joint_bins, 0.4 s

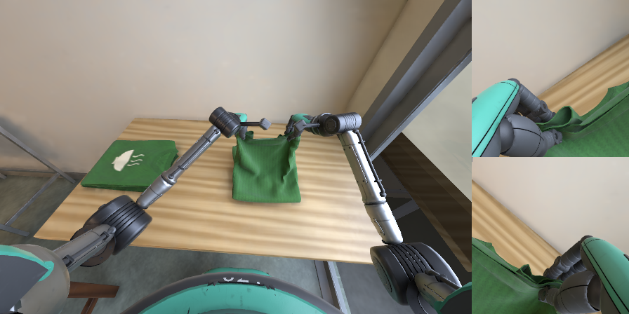R joints 25 22 -12 102 31 -67 6, 577 -177 988, 20 17 -96, 94 23 24, 0, tips 15 39 125, 21 53 126, 2 50 126, -12 47 121, -27 48 109. L joints 38 12 -41 97 6 -72 41, 573 0 988, 22 -13 -97, -97 9 -24, 0, tips 15 -40 125, 22 -52 126, 4 -51 126, -13 -47 121, -28 -49 110. Torso joints 336. Base. Head 3 46. Camera 99 4 1391, 67 4 -75, 5 -100 0

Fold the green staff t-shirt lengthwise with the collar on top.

139 129 131 139 130 111 133 0 128 128 128 128 128 128 128 128 128 128 128 128 128 128 128 139 126 132 139 132 111 125 0 128 128 128 128 128 128 128 128 128 128 128 128 128 128 128 105 128 128 128 128 128
